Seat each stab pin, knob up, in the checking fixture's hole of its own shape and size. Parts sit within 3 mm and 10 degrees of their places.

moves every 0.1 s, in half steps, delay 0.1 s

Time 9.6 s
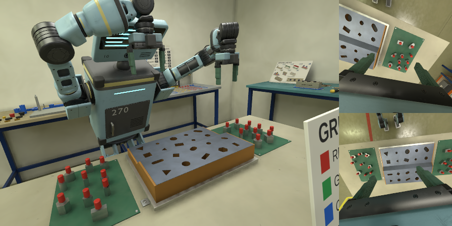C517 R478507414500600499582500558110e408478396 L562527451500600500582500557110e558494525

hold
R500502500 L500502500
Re497494496 L500504500e500494502
Re495486495 Le501484504
Re495480495 Le501478506
Re495480495 L500502500e501478506
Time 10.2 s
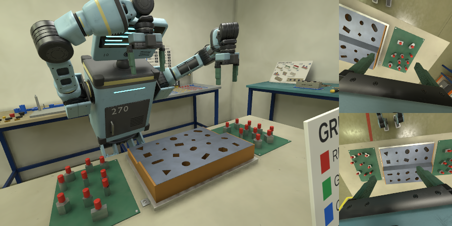C517 R478507414500600499582500558110e408476396 L562527451500600500582500557110e558493526

Re495480497 L500500500e501480504
R500498500 L500498500e499484504
R500498500
hold
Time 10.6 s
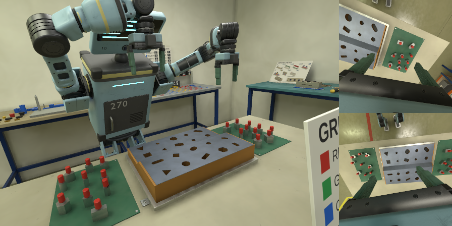C517 R478507414500600499582500558110e407472395 L562527451500600500582500557110e558488527

hold
R500498500
hold
B501500499
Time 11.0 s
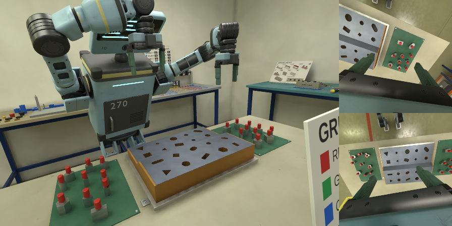C517 R478507414500600499582500558110e407473395 L562527451500600500582500557110e557488527

B508504494
B521511484
B535518473
B544522467
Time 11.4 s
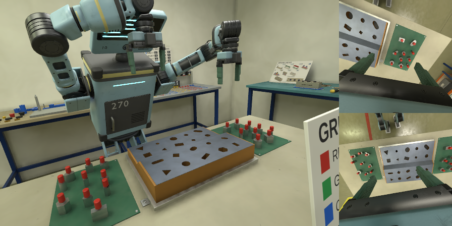C517 R480506410501600499583500555110e408473394 L565526444501600499584500555110e562488522

L509506494 B545523466
B538519471
B526513480
B511505491
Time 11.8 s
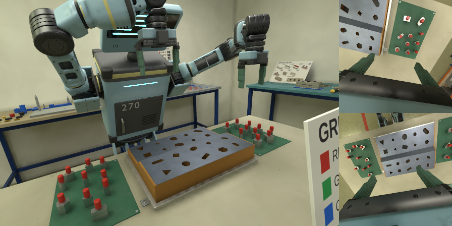C517 R490507394500600500588500547110e415473385 L578527420500600500588500547110e580488499

hold
hold
hold
hold
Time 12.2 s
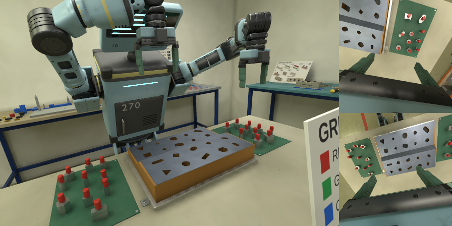C517 R489507394500600499589500546110e416473384 L577526419500600499589500546110e583488495

hold
hold
hold
R483512495500500500460 L503506504500496500460
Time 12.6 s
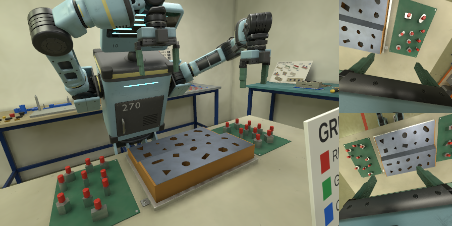C517 R489507393500600499589500546110e416473384 L578527419500600500589500546110e583488495

R463530488500500500460 L508516509500494500460
R440548480500502500460 L515528516500490500460
R422558475500502500460 L520538523500486500460
R416562474500502500460e412534471 L523546528500484500461
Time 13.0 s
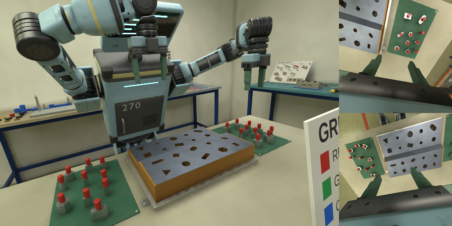C517 R480515390500600499589500546073e408476380 L580531421500600499586500551066e584490497

R418562474500502500468e411532479 L526550530500484500500
R418564474e412538483 L528552530500484500500
R416566474e410544487 L528552530500484500500
R416564474e413546493 L528552530500486500500
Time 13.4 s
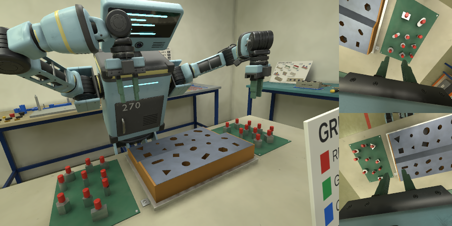C517 R462529385500600499589500545034e388484375 L586542428500600499579500561034e587496504

R416562474500502500500e413550499 L528550532500486500500
R416564472e410548508 L528550532500484500500
R416566472500502502500 L526552532502484500500
R418562474 L526550530500484500500
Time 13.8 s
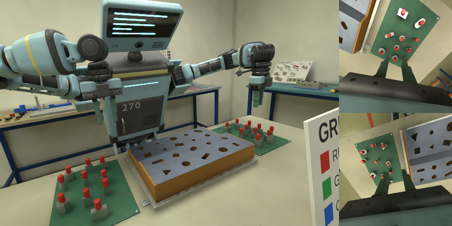C517 R443543379501600500590500544034e369494375 L592553434500600500571500570034e588502511

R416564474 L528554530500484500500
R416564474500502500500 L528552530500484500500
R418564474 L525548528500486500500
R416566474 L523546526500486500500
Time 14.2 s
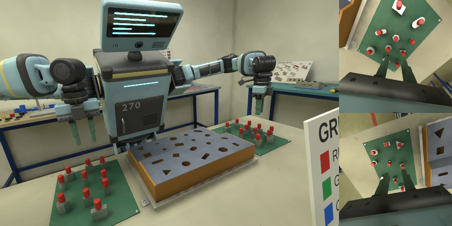C517 R425556374501600500590499543034e351506380 L598564441500600500563500578034e589508517

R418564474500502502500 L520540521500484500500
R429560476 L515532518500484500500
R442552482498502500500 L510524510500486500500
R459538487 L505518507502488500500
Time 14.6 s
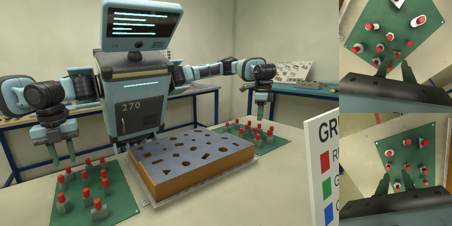C517 R409570369500600500591500542034e337515390 L601572445500600499554501584034e589512521

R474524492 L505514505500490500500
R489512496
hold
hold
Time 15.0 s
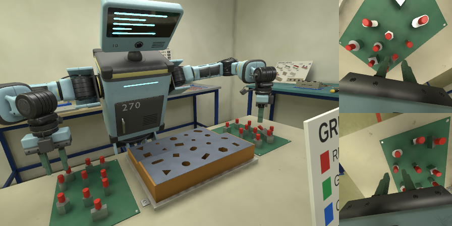C517 R404575368500600500591500542034e332518395 L602574446500600500549501587034e589513522

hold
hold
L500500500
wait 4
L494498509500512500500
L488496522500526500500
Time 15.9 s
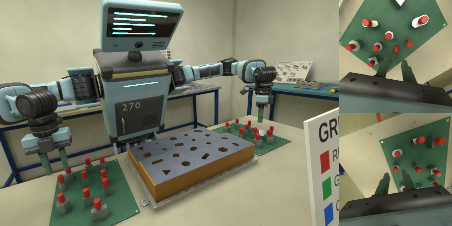C517 R404575367500600500591500542034e332518395 L602574446500600500549501587034e589513522

L480492538500534500500
L474494547500538500500
L475502545500538500500
L480512534502538500500
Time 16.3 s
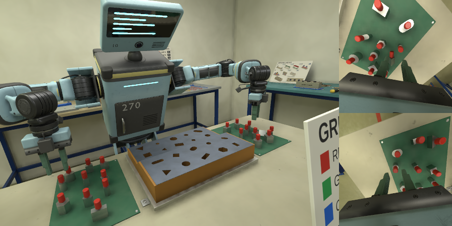C517 R404575367500600500591500542034e332518395 L598573453500600499568500574034e587516530

L489516518502536500500
L495514507500530500500
L498508502500518500500
hold
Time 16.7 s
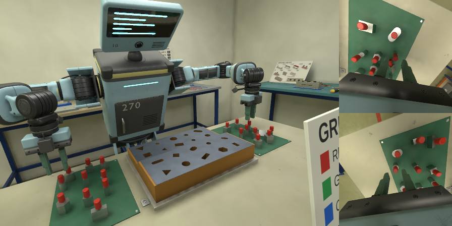C517 R404575367500600500591500542034e332518395 L595576458500600500585500553034e586518535

hold
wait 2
L502502500
L502506498
L500508498
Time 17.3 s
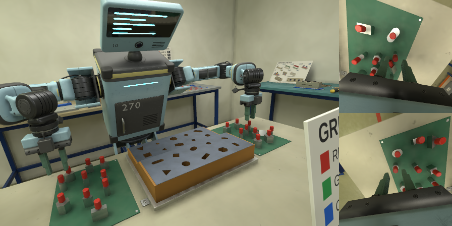C517 R404575367500600500591500542034e332518395 L595576458500600500586500551034e586518535

L500510498
L500512500
L500512500
L500512500
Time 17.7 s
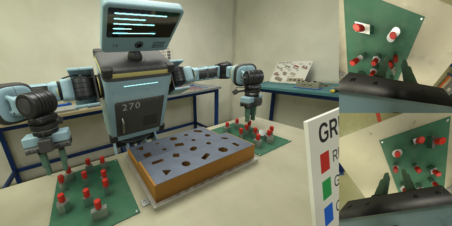C517 R404575367500600500591500542034e332518395 L595578458500600500586500551034e586518534

L500510500
L500510500
L500512500
L500512500
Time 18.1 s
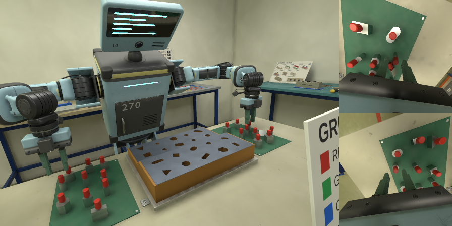C517 R404575367500600500591500542034e332518395 L595581458500600500586500551034e586519534

L500512500
L500508500
L500504500
hold
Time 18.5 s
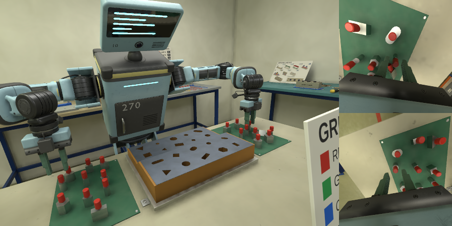C517 R404575367500600500591500542034e332518395 L595583458500600500586500551034e586519534

hold
L500500500500500500478
hold
hold
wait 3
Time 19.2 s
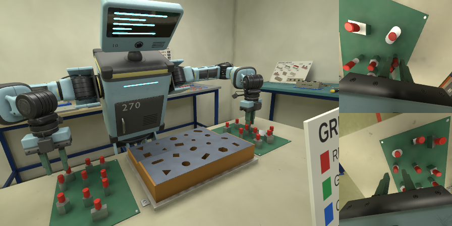C517 R404575367500600500591500542034e332518395 L595583458500600500586500551016e586519534

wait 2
L500498500
L500478500
L498454498
L485426495
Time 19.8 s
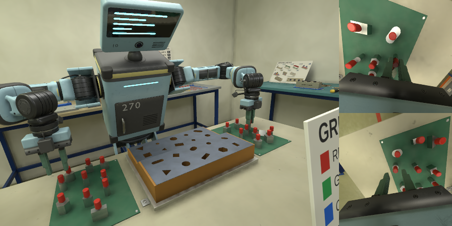C517 R404575367500600500591500542034e332518395 L595580458500600500586500551015e586519534

L470410491500502502500
Re500500498 L448428481e503474483
L424462473500504500500e505472473
L407484466e507472462
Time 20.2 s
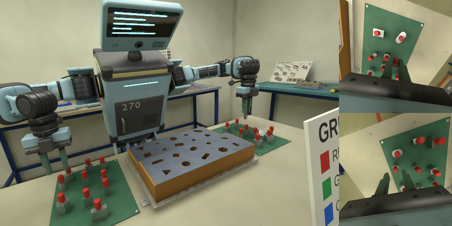C517 R404574368500600500591500542034e332518395 L587565455500600500587500550015e587516533

R500500500 L396498464e510474452
Re500492498 L396502462500502500500e508468440
L394504464e506462432
L394504462500504502500e502458420
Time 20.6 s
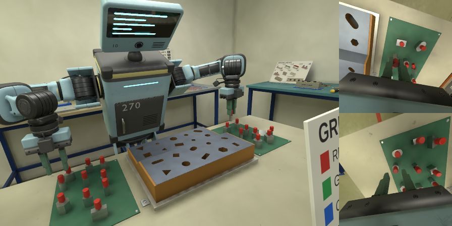C517 R404574367500600499591500542034e332518395 L565564447501600500588499548015e588509523

L394504462
L394504462
L393502460498502500500
L391504460498504500500e474462389
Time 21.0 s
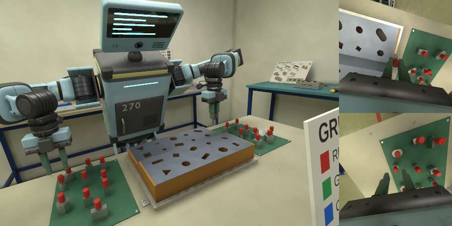C517 R404574368500600500591500542034e332517395 L542565440500600501588499547015e588501504

L391504460e464464387
L391504460498502502500e456470388
L391504460498502502500e446478388
L393504460498504502500e434478392
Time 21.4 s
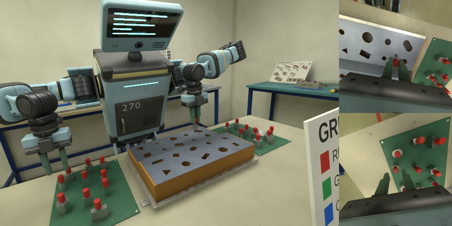C517 R404574368500600500591500542034e332517395 L519566432501600500589499545015e580493479

L391504460
L391504460500502500500
L392506462500502500500
L403508467e424498426
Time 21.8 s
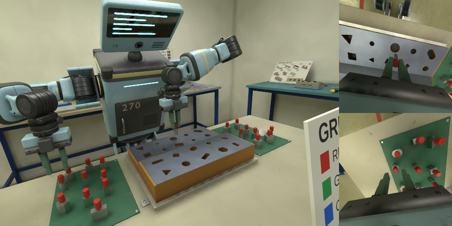C517 R404574368500600500591500542034e332517395 L496567424501600501590499543015e565490457

L417508470498504502500e431500443
L441508478
L465508488
L482506493
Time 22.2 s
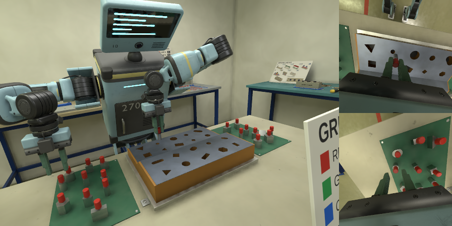C517 R404575368500600500591500542034e332518395 L480569419500600500591500542015e550490444

hold
L500500500
hold
hold
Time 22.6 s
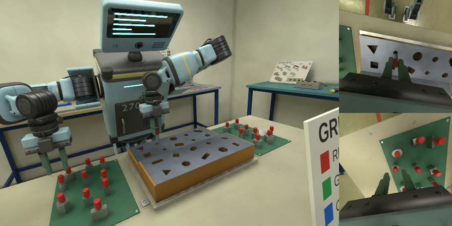C517 R404574368500600500591500542034e332517395 L479570418500600500591500542015e548491442

hold
R500502500 L498502502
R498506500 L497506505502500502500
R498510500 L497510505
R500510500 L498510502
R500512500 L500510502
